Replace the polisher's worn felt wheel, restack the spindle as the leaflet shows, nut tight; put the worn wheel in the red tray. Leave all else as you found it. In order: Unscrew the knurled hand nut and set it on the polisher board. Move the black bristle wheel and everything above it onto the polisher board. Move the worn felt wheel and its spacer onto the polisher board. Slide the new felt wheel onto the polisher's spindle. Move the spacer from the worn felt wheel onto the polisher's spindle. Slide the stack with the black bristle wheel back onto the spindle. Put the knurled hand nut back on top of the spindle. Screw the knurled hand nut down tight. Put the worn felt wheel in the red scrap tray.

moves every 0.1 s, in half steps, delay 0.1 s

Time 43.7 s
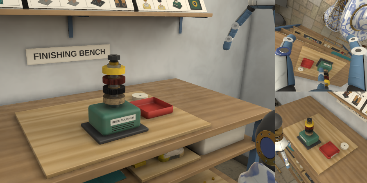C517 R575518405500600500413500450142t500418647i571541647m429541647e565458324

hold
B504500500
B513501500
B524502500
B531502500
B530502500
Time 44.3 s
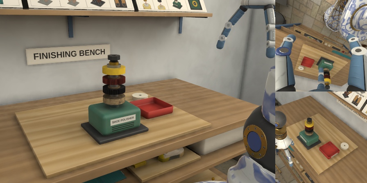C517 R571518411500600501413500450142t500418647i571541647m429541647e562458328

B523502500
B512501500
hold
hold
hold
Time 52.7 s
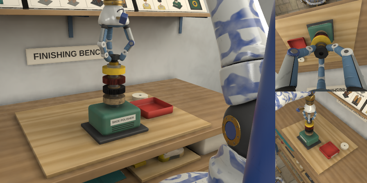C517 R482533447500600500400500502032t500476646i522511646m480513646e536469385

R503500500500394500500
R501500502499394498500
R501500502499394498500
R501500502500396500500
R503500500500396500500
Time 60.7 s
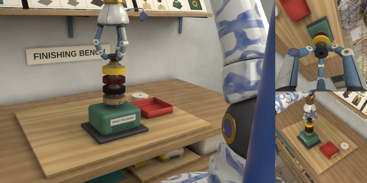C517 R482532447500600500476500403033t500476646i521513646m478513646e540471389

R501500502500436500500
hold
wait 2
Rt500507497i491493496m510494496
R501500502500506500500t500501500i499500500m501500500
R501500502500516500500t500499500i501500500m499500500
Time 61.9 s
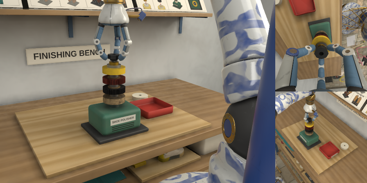C517 R483532447500600500480500402040t500473646i524514646m475515647e540471389

R499500498500604500500m498501500
R500498500502604499500
R500498500500604500500t500499500
R500500500500606500500
R500500500500606500500
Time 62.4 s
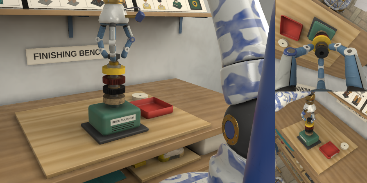C517 R483532447500600500409500458048t500468646i528516647m472516647e537469386

R500500500500604500500
R500498500500604500500
R500498500500606500500
R500500500502606499500
R500500500500604500500
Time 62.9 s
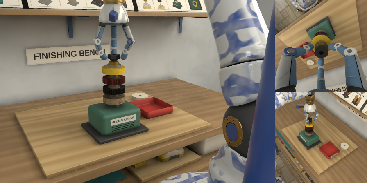C517 R483532447500600500414500551048t500468646i528516647m472516647e534469383

R500500500500604500500
R500500500500606500500
R500500500502606499500
R502498499500604500500e497498495
R502498499500604500500
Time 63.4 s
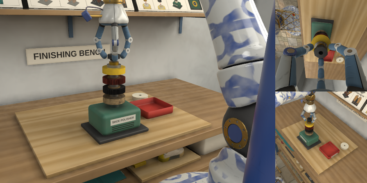C517 R482532447500600500483500599048t500468646i528516647m472516647e531469381

R500500500500606500500
R499500498502606499500
R500500500502604499500
R500498500503604500500
R500500500501606502500
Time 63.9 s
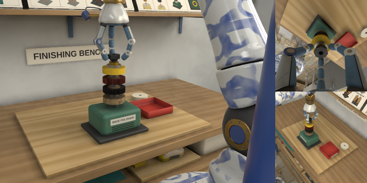C517 R483532447500600500577500563048t500468646i528516647m472516647e529468380

R500500500500606500500
R500500500500604500500
R500498500500604500500
R500498500500598500500
R500500500500562500500
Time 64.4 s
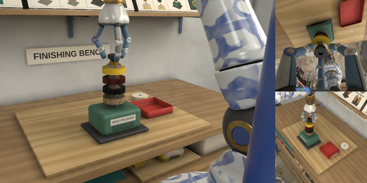C517 R482532447500600500596500473048t500468646i528516647m472516647e526468378

R500500500500524500500
hold
hold
Rt500502500i498499500m503499500
R500500500500496500500t500507500i493496500m508496500
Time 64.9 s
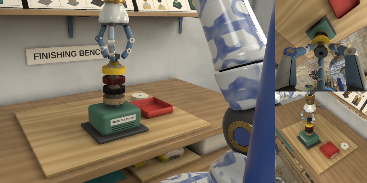C517 R482532447500600500585500447048t500468646i528516647m472516647e525468377

R500500500500492500500t500511500i490494500m511494500
R500500500500486500500t500511501i490494500m510494500
R500500500500468500500t500501500i498499499m504498498
R500500500500446500500t500504496i493495495m510495494
R500502500500422500500t500510494i487491492m516491491
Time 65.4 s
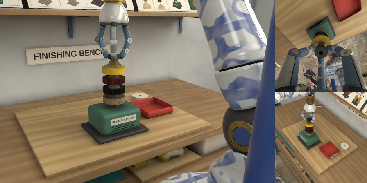C517 R482531447500600500593500463036t500474648i522513647m477513648e526468377

R500500500500402500500t500513494i483490491m519490490
R500498500500394500500t500514494i482489490m521489489
R500498500500392500500i483489491
R500498500500392500500m520490490
R500498500500392500500
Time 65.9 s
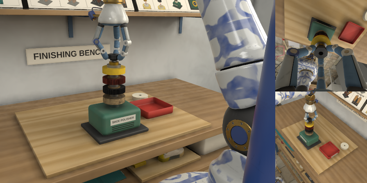C517 R482532447500600500587500550033t500475646i521512646m478512646e528468379

R500498500500392500500e517500510
R502498499498392501500
R503498500498392501500
R500498500500392500500
R500498500500392500500
